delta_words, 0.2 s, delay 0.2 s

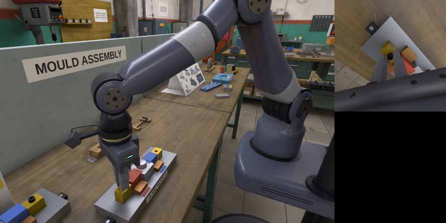R -106 344 361, 1 100 0, -61 0 80, 16. Base. Camera 423, 0 41 91, 100 -1 0

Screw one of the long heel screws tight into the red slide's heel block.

R down 3 ccw 48 B500500500
